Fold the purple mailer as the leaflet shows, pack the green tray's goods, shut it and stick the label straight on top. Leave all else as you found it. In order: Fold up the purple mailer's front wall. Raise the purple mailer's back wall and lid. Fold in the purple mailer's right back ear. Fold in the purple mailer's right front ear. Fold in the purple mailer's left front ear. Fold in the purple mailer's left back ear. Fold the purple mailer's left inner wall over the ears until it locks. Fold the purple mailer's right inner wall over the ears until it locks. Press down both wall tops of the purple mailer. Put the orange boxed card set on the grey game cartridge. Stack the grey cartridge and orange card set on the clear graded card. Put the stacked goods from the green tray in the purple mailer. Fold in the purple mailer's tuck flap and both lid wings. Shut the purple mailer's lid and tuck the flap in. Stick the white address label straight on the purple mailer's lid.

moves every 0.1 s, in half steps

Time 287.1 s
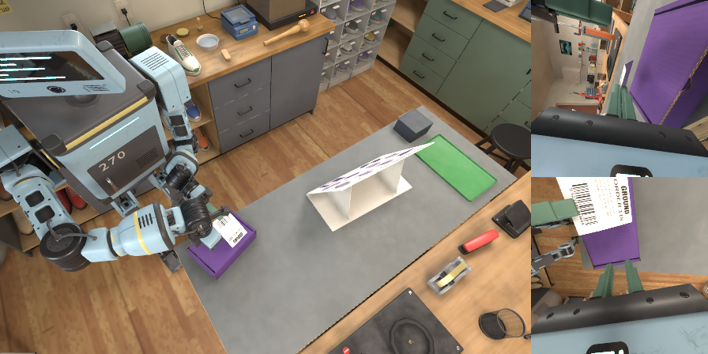C557 R458738331500600500578500437021e385679308 L466743356572526436481597517000e416766459

R512498507 L487504485e531498493
R546496522500504500500 L456514448501498502500e498498457
R561494530500506500500 L443518431500496500500e495496441
R539494518 L464508456e502496464
R512498505 Le504498491
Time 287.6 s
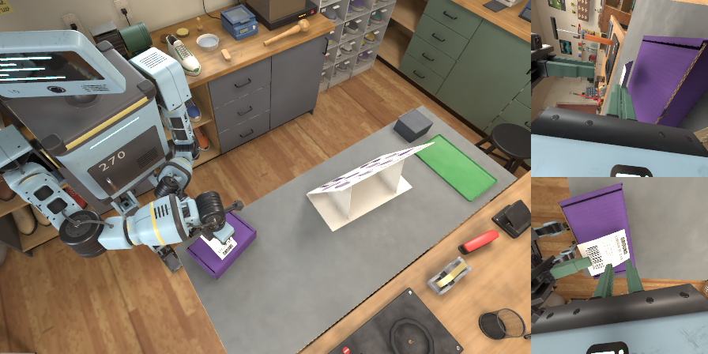C557 R468737335500600500576500435021e393679317 L457746346574525437481597517000e419765450

L498500501
hold
hold
hold
hold
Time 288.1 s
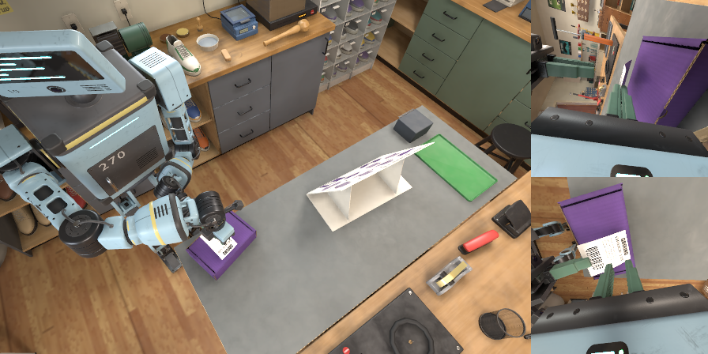C557 R468737335500600500576500435021e393679317 L457746346573526437481597517000e419765450

R501526498500500500492 L496516499
R503554495500500500487 L489532499
R503566495 L488540501
R503562497500500500494 L489538505500502500500
R503564497 L490538507
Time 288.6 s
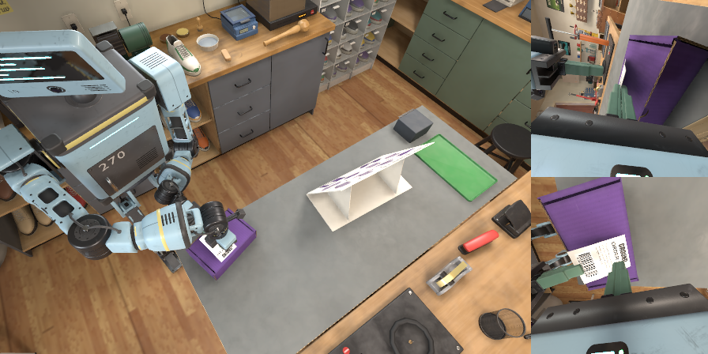C557 R468751334500600500576500435000e394686318 L454755347573526437481597517000e417765454

R503562497 L492536507
R501554498 L495522504
R501544498e502516508
R502532499
R500524500 L500500500500500500518
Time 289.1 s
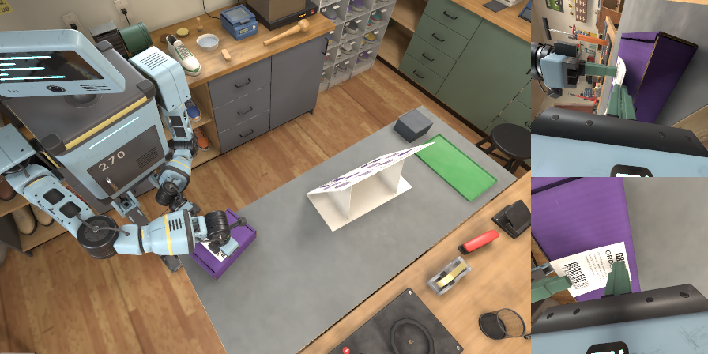C557 R469763334500600500576500435000e395692320 L453758348573526437481597517000e416766457

L500498500
R500510500 L500492500
hold
L497496503e504502499
L482492516e507502510
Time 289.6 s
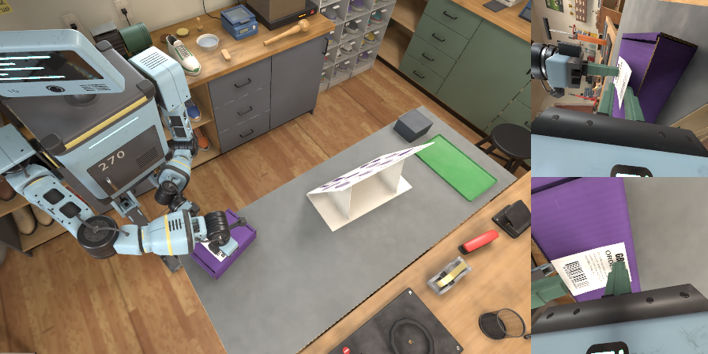C557 R469763334500600500576500435000e395693320 L452757348573526437481597517018e417766456

L472484531500500500506e513500523
L496476549e522498539
R498506501500500500510 L530474562500500500511e530498554
R497492503500500500508 L557472569e540494559
R493478504498500501510 L569470565500500500510e550488558
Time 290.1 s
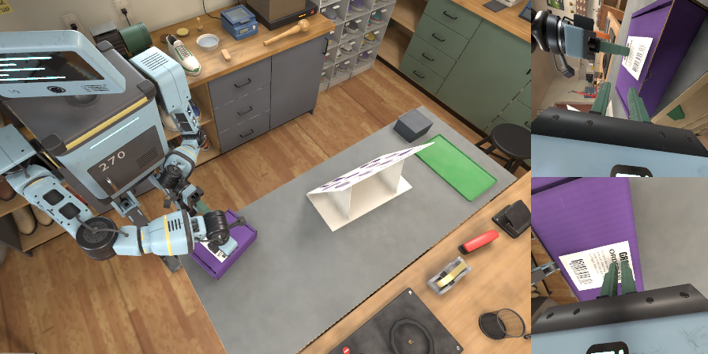C557 R468762334500600500576500435006e395693319 L458751364573526437480597517038e424765468

R482472516 L583470549e561482545
R465482529500500500517 L593476533500498500509e568480532
R456494534 L598478523500498500500
R456500534 L600478521500500500510
R470514525 L600478523
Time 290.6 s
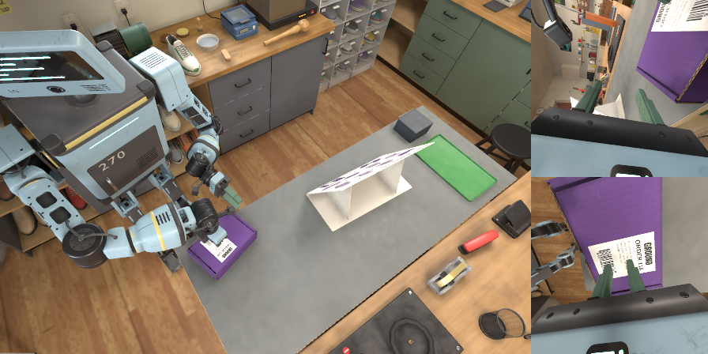C557 R459759342501600499576499435025e390690313 L484744371573526437480597517060e442759477

R487526512 L593480521
R495528506 L558488512
R499524502 L520496505
R498514501
R500504500501500502513
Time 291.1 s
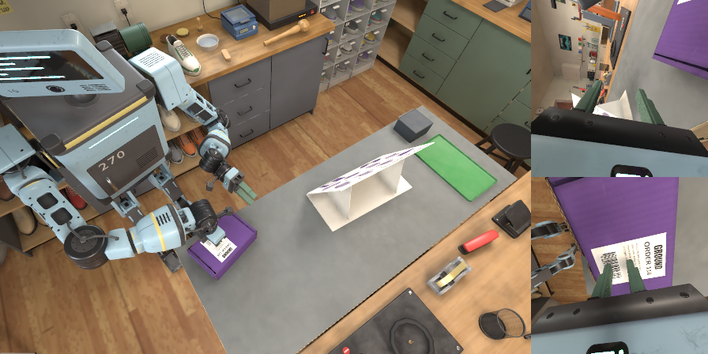C557 R458764343501600500576499435028e389693313 L494742374573526437480597517060e451755481

R501472498501500502500
R506434492500500500519e500460494
R507412490e500448494
R505416488501500502520e499454496
R506422484501500502500e499460498
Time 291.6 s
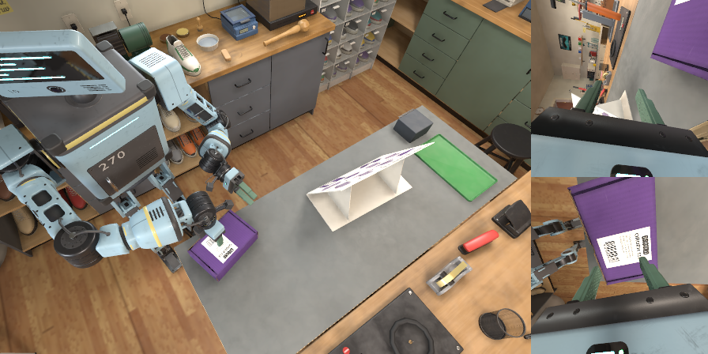C557 R459748341500600500576500435068e389684312 L494742374573526437480597517060e451755480

R509422481500500500522e498458501
R509424481e499460502
R510428483e501464504
R505456490
hold
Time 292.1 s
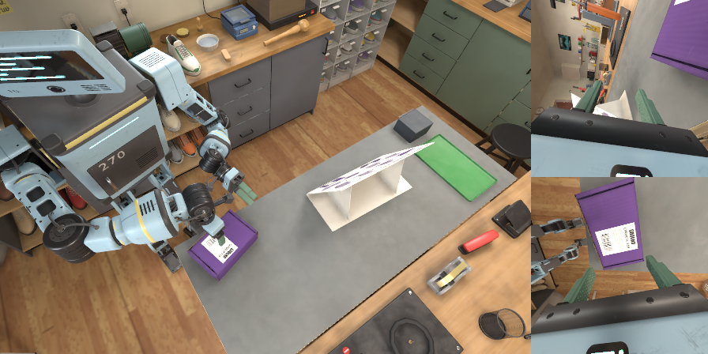C557 R461729337500600500576500435090e389674312 L494742374573526437480596517060e450755481

hold
hold
hold
hold
hold
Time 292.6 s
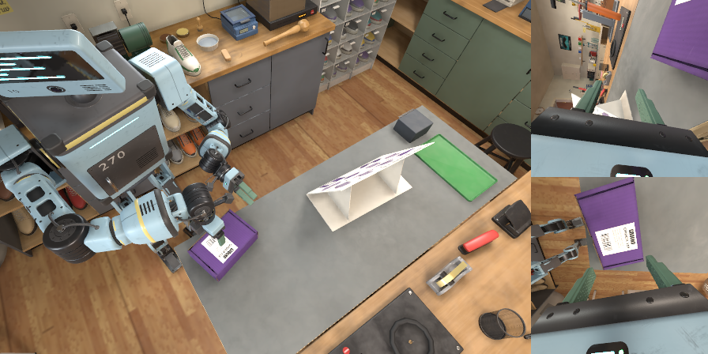C557 R461729337500600500576500435090e389674312 L494742374573526437480597517060e451755480

hold
hold
hold
hold
hold
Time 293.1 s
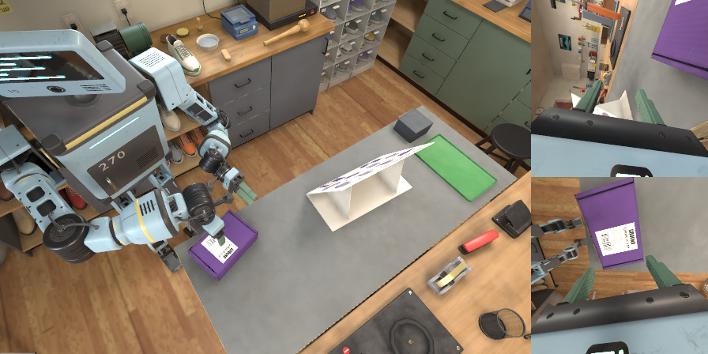C557 R461729337500600500576500435090e389674312 L494742374573526437480597517060e451755480

done
